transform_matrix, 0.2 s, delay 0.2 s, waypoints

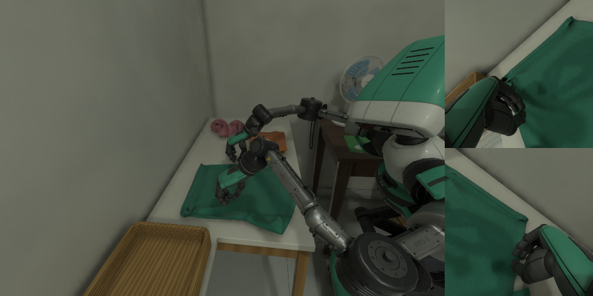R 679 -98 62, 0 0 -100, 100 -4 0, 5, tips 16 39 122, 21 59 124, 4 60 124, -12 63 122, -28 65 109. L 658 135 63, 0 1 -100, -100 1 0, 1, tips 16 -42 121, 21 -55 123, 4 -59 124, -13 -62 122, -28 -64 110. Base. Camera 529 674 553, 23 -85 -48, -97 -22 -9
right matrix: 0.045 0.999 -0.004 0.679 0.999 -0.045 0.005 -0.098 0.004 -0.004 -1.000 0.062; gripper: 0.005; thumb: 0.016 0.039 0.122; index: 0.021 0.059 0.124; middle: 0.004 0.060 0.124; ring: -0.012 0.063 0.122; little: -0.028 0.065 0.109
left matrix: -0.007 -1.000 -0.001 0.658 -1.000 0.007 0.006 0.135 -0.006 0.001 -1.000 0.063; gripper: 0.001; thumb: 0.016 -0.042 0.121; index: 0.021 -0.055 0.123; middle: 0.004 -0.059 0.124; ring: -0.013 -0.062 0.122; little: -0.028 -0.064 0.110
base: 0.000 0.000 0.000

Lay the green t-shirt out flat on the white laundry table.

right matrix: 0.045 0.999 -0.005 0.680 0.999 -0.045 0.005 -0.099 0.005 -0.005 -1.000 0.061; gripper: 0.014; thumb: 0.015 0.032 0.124; index: 0.021 0.062 0.125; middle: 0.004 0.061 0.125
left matrix: -0.007 -1.000 -0.002 0.659 -1.000 0.007 0.006 0.135 -0.006 0.002 -1.000 0.062; gripper: 0.014; thumb: 0.015 -0.032 0.124; index: 0.021 -0.061 0.125; middle: 0.004 -0.061 0.126; ring: -0.013 -0.063 0.122; little: -0.027 -0.064 0.110
base: 0.034 0.001 0.002
